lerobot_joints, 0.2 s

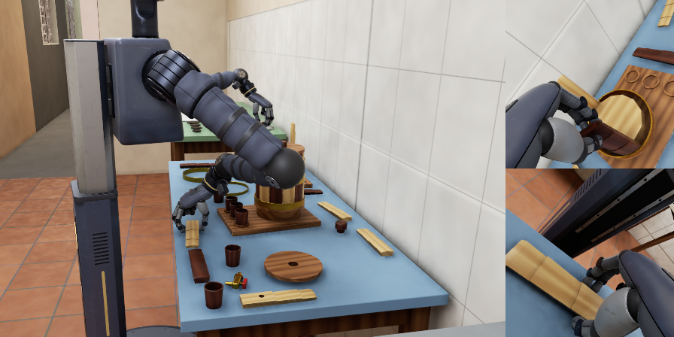R joints 47 37 -104 124 74 -61 -82, 151 -58 16, 4 15 -99, -95 30 0, 41, tips 15 18 124, 24 75 125, 6 74 125, -10 40 67, -21 40 59. L joints 53 56 -38 69 90 -72 -43, 611 419 219, 1 -2 -100, -74 67 -2, 6, tips 15 -36 125, 25 -57 126, 6 -58 125, -10 -43 56, -22 -42 50. Torso joints 731. Base. Camera -213 -1278 559, 40 87 -27, 91 -41 2
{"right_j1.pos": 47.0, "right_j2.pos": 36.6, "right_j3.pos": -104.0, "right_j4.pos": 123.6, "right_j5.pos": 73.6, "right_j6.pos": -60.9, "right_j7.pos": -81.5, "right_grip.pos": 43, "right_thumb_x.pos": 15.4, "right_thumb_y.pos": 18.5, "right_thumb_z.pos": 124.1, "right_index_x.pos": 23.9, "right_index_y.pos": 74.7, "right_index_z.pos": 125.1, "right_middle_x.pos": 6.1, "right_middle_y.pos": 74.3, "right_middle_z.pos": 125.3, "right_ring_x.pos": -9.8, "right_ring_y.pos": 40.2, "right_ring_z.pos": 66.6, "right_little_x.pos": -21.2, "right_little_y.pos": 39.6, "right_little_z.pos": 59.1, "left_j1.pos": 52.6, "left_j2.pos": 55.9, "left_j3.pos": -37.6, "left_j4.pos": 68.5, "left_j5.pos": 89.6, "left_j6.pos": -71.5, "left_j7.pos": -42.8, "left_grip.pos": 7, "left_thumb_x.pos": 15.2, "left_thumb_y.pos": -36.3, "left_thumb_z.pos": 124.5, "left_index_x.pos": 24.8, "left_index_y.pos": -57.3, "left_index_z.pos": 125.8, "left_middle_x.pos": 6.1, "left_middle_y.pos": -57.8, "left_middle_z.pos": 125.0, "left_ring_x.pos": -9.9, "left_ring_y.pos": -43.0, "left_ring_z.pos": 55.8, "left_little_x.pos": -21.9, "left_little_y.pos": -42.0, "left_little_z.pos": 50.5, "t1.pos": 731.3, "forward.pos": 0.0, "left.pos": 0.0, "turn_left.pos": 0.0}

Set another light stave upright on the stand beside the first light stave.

{"right_j1.pos": 47.0, "right_j2.pos": 36.6, "right_j3.pos": -104.0, "right_j4.pos": 123.6, "right_j5.pos": 73.6, "right_j6.pos": -60.9, "right_j7.pos": -81.5, "right_grip.pos": 35, "right_thumb_x.pos": 15.4, "right_thumb_y.pos": 22.5, "right_thumb_z.pos": 124.1, "right_index_x.pos": 23.9, "right_index_y.pos": 70.7, "right_index_z.pos": 125.1, "right_middle_x.pos": 6.0, "right_middle_y.pos": 69.3, "right_middle_z.pos": 125.3, "right_ring_x.pos": -9.9, "right_ring_y.pos": 40.2, "right_ring_z.pos": 66.7, "right_little_x.pos": -20.9, "right_little_y.pos": 39.6, "right_little_z.pos": 59.1, "left_j1.pos": 52.6, "left_j2.pos": 55.8, "left_j3.pos": -37.6, "left_j4.pos": 68.4, "left_j5.pos": 89.6, "left_j6.pos": -71.5, "left_j7.pos": -42.9, "left_grip.pos": 9, "left_thumb_x.pos": 15.2, "left_thumb_y.pos": -34.3, "left_thumb_z.pos": 124.5, "left_index_x.pos": 24.8, "left_index_y.pos": -59.3, "left_index_z.pos": 125.8, "left_middle_x.pos": 6.1, "left_middle_y.pos": -59.8, "left_middle_z.pos": 125.0, "left_ring_x.pos": -10.0, "left_ring_y.pos": -43.2, "left_ring_z.pos": 55.8, "left_little_x.pos": -21.6, "left_little_y.pos": -42.1, "left_little_z.pos": 50.4, "t1.pos": 731.2, "forward.pos": 0.0, "left.pos": 0.0, "turn_left.pos": 0.0}
